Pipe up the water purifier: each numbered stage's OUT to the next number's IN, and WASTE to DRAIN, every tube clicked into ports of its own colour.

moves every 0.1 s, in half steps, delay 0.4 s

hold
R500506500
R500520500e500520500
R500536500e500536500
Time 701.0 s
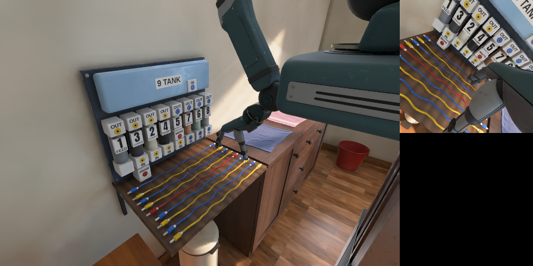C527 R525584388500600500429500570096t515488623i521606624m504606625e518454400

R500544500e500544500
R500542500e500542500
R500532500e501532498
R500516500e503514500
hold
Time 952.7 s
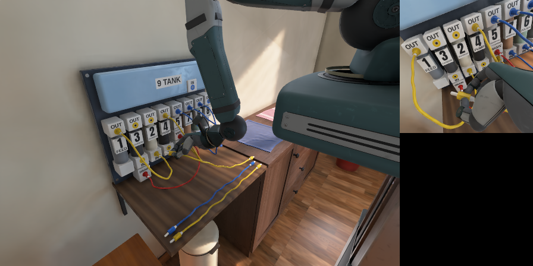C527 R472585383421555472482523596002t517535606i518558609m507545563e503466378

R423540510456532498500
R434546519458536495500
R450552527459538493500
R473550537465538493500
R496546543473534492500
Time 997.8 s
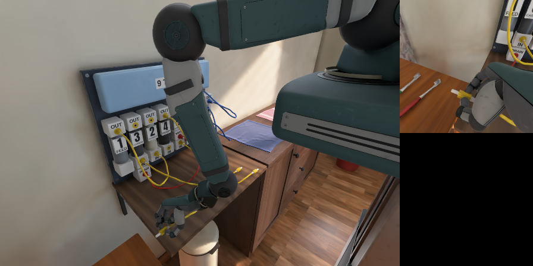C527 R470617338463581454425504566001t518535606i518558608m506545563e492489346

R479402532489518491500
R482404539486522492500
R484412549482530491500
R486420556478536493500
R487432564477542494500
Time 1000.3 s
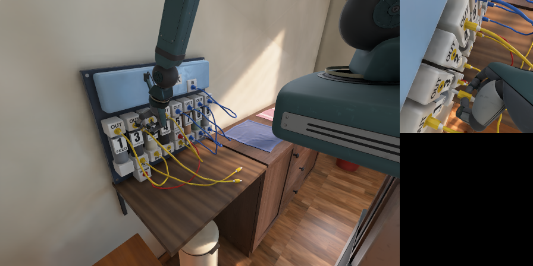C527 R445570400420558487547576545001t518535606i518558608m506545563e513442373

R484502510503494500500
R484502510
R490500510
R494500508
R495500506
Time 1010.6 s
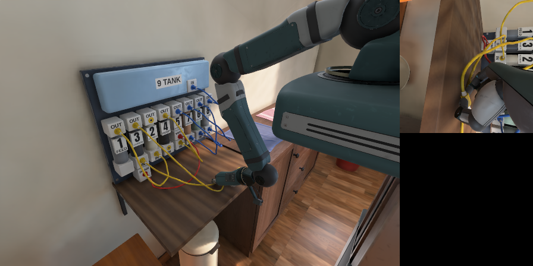C527 R521633404498568574400496501004t518533607i518559608m507544563e519520398

hold
hold
hold
Rt500507497i500491496
R500500500t500512494i501487493m500500501
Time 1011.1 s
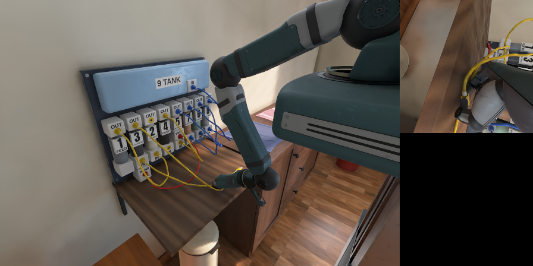C527 R521633404496562579400500495004t518533607i519559608m507545563e519521397

R500488497501498498500t501514492i502485491
R501474496t501515492
R504460483502492494500m500500499
R503450467502486488500i502485491
R500448449499476479500
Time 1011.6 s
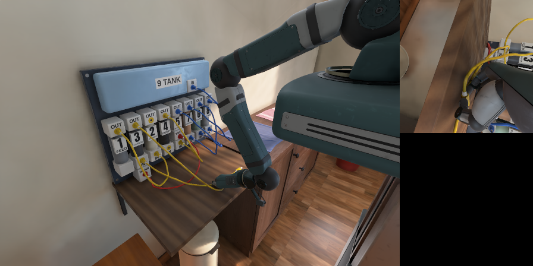C527 R521632404496562578400500495004t518533607i518558608m507545563e519520397

R490450438497468472500
R471444446492466471500
R452436464490472471500
R441434481487478472500
R436434487486482473500
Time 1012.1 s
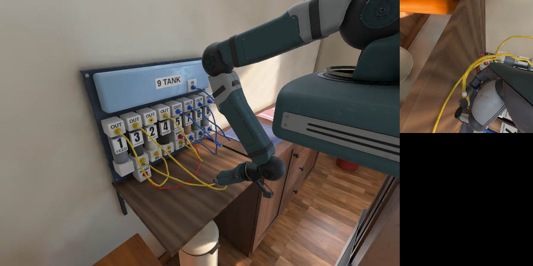C527 R521621395493563578402512482004t518533607i518558609m507545563e513511395

R429436492489484476500
R424438499492484475500
R419446505494482475500
R416452512497482478500
R410462523501480483500
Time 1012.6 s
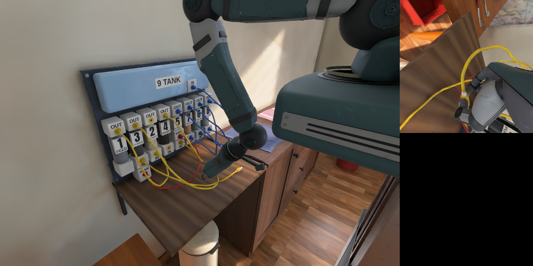C527 R506603387494573568416533457004t518533607i518558609m507545563e503470381

R410472533505480484500
R416478548505478484500
R423480561508478483500
R439488577508480483500
R457502586507484485500
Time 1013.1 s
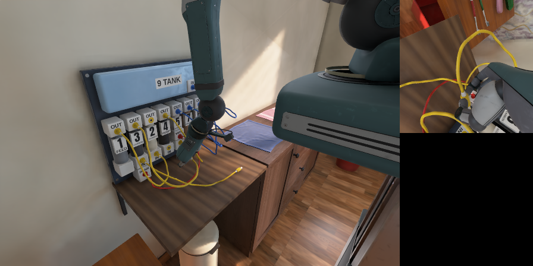C527 R486592391496574567431546444004t518533607i518558608m507545563e507451374

R476532585504494488500
R489558578501502493500
R499568566501506496500
R504566552501508498500
R506556538500508500500
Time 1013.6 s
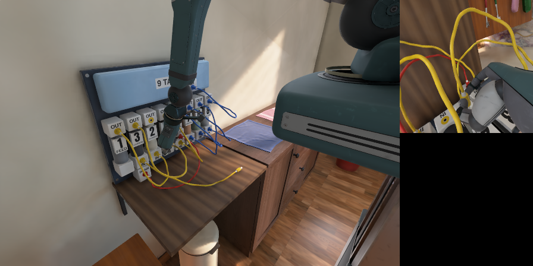C527 R469591412495571571450559437004t518533607i518558608m507545563e509453380

R504544527500506500500
R503530518502504501500
R504522511502504501500t500515491
R502512504
hold
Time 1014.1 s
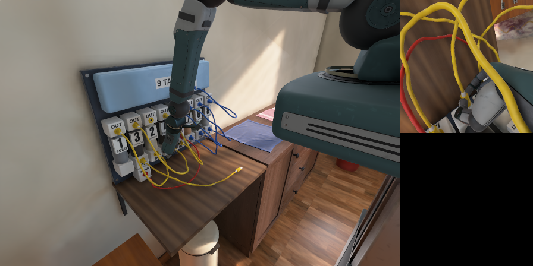C527 R469607425501571571447561440004t518533607i518558608m507545563e508469389

R498500499500500500500
hold
hold
R492498501503496500500
R485496503503492500500
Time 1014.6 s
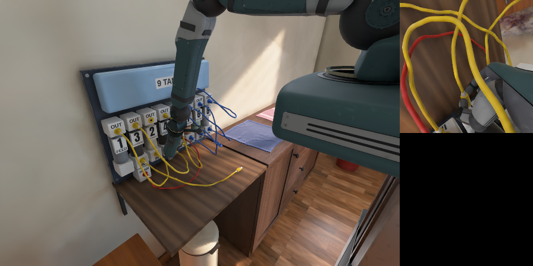C527 R470610427502570571446560441004t518533607i518558609m507545563e508472390

R486498504
R489500504
R491500505
R492500504
R493500505
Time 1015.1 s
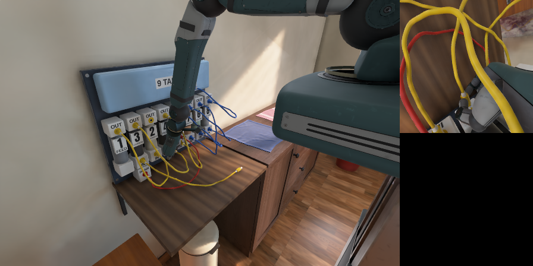C527 R468610428499569572448561440004t517533607i518558609m507545563e508473390

R493500505
R492500504
R493500502
hold
hold
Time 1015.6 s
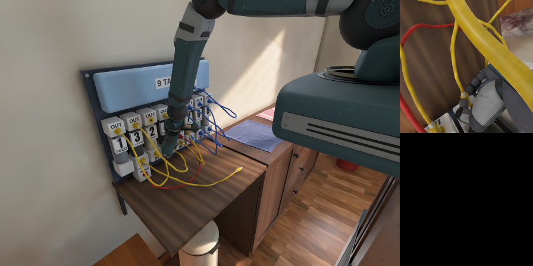C527 R466610430500569572448561441004t517533607i518558609m507545563e508474390

R495498503t502523485i505479485m500500501
R491498508t503529478i506473477
R487496510i507473477
R484496513500502500500t504530477i507472477
R482496516m500500499
R482494516
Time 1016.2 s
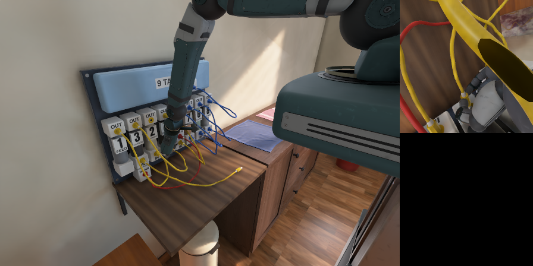C527 R465610431500569572448562440004t517533607i518558608m507545563e508474391

R479492519
R478494521
Rt503528479i507471475
hold
hold
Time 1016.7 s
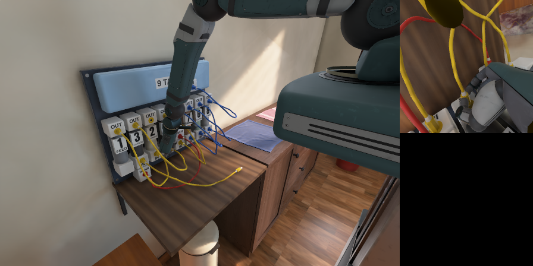C527 R464609432500570572448562441003t519535606i518559610m507545563e508475391

hold
R486492512
R484492513500502503500
R483492515
R482490516
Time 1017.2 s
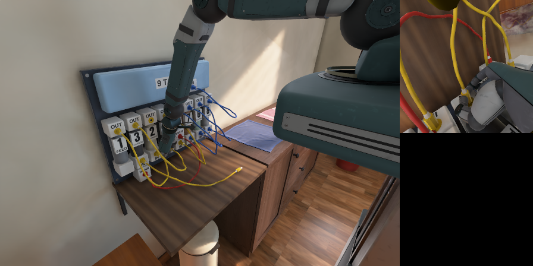C527 R463610434501570572449562440001t521536606i518559610m507545563e508476391

hold
R482490516
hold
hold
R491496505t500515491i503482489
R498500499t500499500i500499500
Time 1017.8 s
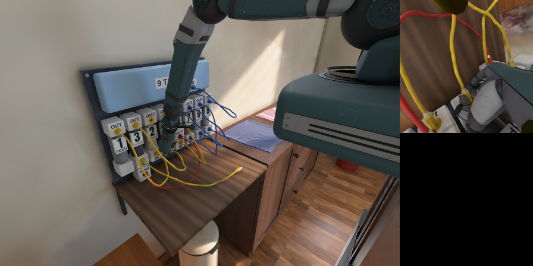C527 R463610434501570572449562440001t521537605i518560610m507545563e508476391

R500500497t500498500i500502500
R498500499500500500500t500496500i499504500
Rt499493500i499507499m500499503
R500496497t498493501i499506498m500499506
R497478482500498500500t498497501i500502499
R498452468500494500500t498500500i500499499m500500506
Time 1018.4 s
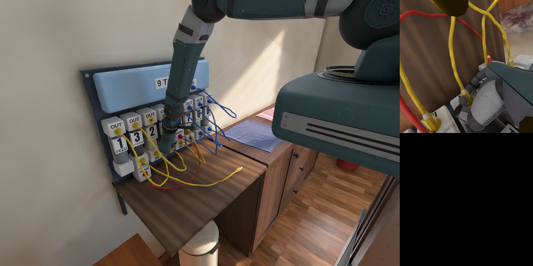C527 R463610434500569572448562441005t521534606i518562610m507545563e508476391

R508420461m500500506
R523396462
R539388477497508500500m500500503
R550392489493518502500
R550400486489534507500
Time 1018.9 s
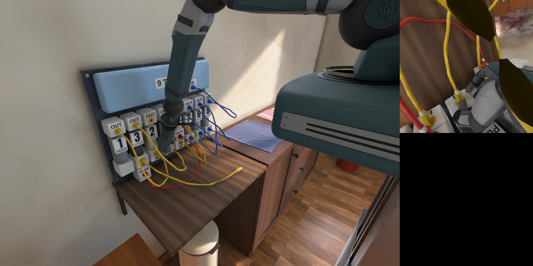C527 R463600429498569572449561440011t518529606i518566608m507544571e509465388

R541408474487544513500
R520412447488538516500t499499501
R504420421488528516500
R520442414489526517500
R551472420489528520500
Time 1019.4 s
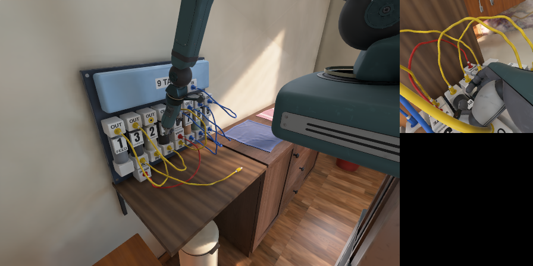C527 R475573422509574567434554448010t518530606i518565608m507544574e520439381

R582508445493530518500
R601536473495528516500
R606554492497528513500
R606562502498530512500
R605566507498532512500
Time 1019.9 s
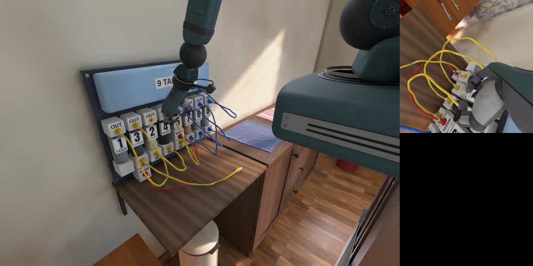C527 R485562402512581557414537465011t517529607i518565608m507544574e529424370

R602568510498536512500
R597574516499542514500
R592578519498546516500
R581584524495552519500
R570588528493556522500
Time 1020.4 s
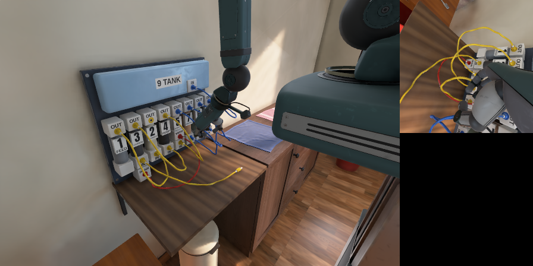C527 R513578401518584551404526491011t517529607i518565608m507544574e525437385

R563590533493558522500
R557590540490558523500
R552590547490558523500
R551588551491556521500
R545580549491550518500
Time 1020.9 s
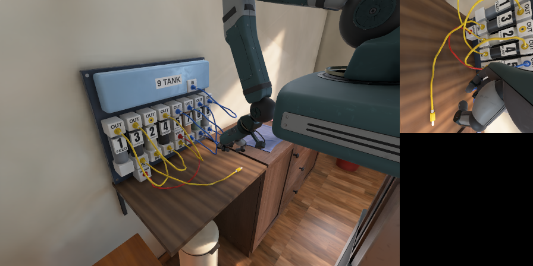C527 R533601407523591535408509537011t517529607i518565608m507544574e528468409

R538566546492542514500
R525546536494530511500
R517532524495520506500
R510516513
R505504504500502500500
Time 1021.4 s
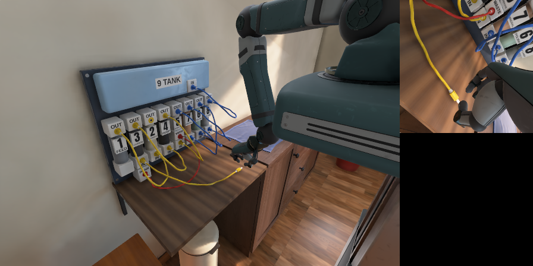C527 R545623419519597516435500576011t517529607i518565608m507544574e544489422

hold
hold
R487506500501494498500
R476514501501488498500
R473520502501488498500
R476524501501490498500
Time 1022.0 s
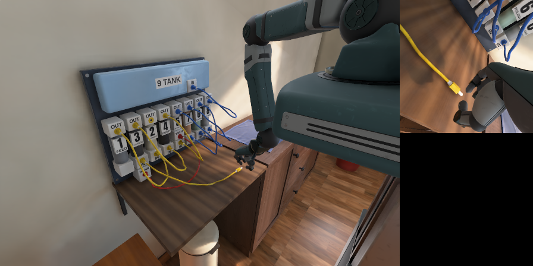C527 R547628422517598512442500581011t517529607i518565608m507544574e548492423

R484526500501492498500
R491522498
R497514498
hold
hold
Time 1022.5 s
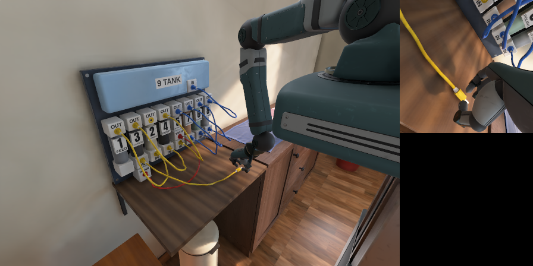C527 R542632422518597515435500576011t517529607i518565608m507544574e543497421

hold
Rt500505500i500495500
hold
Ri501495500
Ri501495500
Rt500499500i500499500
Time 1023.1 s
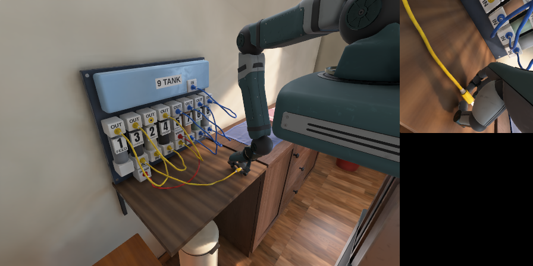C527 R541635422518597515434500575011t517529607i518565608m507544574e543499420

Rt501499498i500498498
Rt501502497i501497497m500500497
Rt501504497i501496497
Rm500500497
Rt500504499i500495499m500500497
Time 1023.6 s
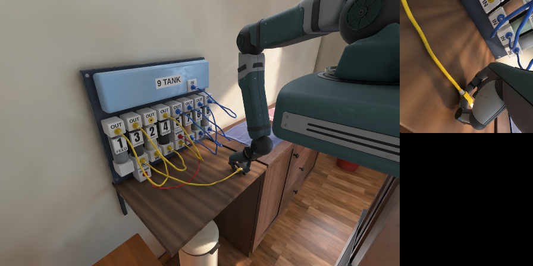C527 R541635422518597515434500575005t517532607i518560608m507544574e543499420

R500500500504496498500m500500497
R498500499508490496500m500500497
R497500498517480491500t500505498i501494498m500500497
R494500498525468484500m500500497
R492500497531462481500
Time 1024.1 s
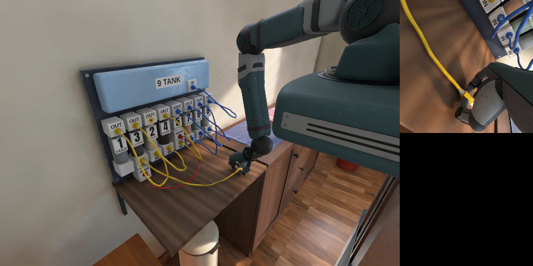C527 R541635422518597515434500575003t518534605i518559607m507544570e543499420

R492500497535462479500m500500497
R494500498536464480500
R496502499537466479500
R497502498535468479500
R500502497531474481500
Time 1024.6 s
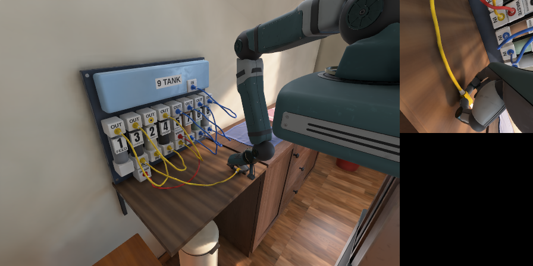C527 R541634422522591536419496559003t518534606i518558608m507544566e540504418

R500502500522482485500
R500500500
hold
hold
Rt501512494i503487492m500501501
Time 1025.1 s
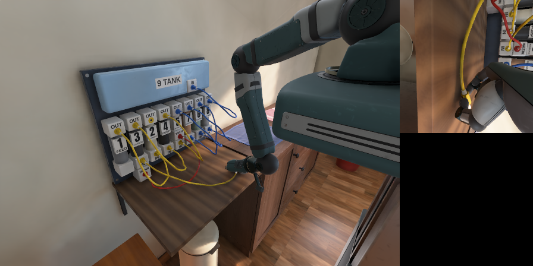C527 R540634423522568570405499530003t518534606i518559608m507544563e538516414

R500498500t502522487i505479485
R498486499t504528480i507473478
R497472498500498500500i506474478m500500499
R493454492498496496500t503527481i506475479
R489438488495492493500t502523485i505477483m500500498
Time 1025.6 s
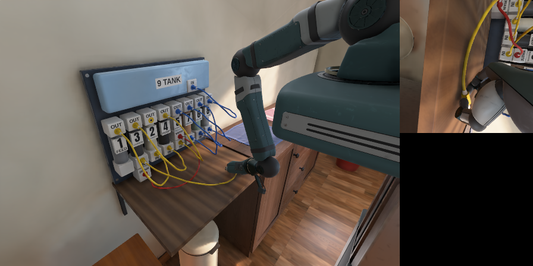C527 R540634423521566572404500528003t518534606i519558608m507545564e538516414

R482420481492488488500t502520488i505479486
R477408474488484486500t503523486i505477483
R474404469487480482500t503524484i506476481
R469406468487478482500t504526481i507474478
R465406467487476482500t504528480i507473477
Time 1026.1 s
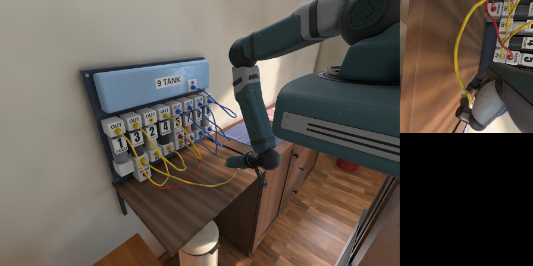C527 R538622421521567571403504524001t518535606i519558608m507545563e533501415

R461406469488474480500
R456408472488474480500
R450412476488474480500
R439416480489472481500
R429422487492470484500
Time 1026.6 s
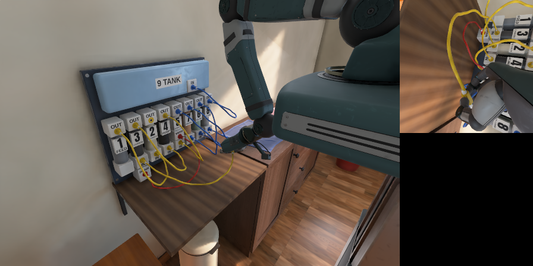C527 R529597413518572567403522503001t518535606i518558608m507545562e525465406

R418430494495470483500
R411438496497470485500
R406446499498470486500
R402454504498470486500
R400464510500472484500
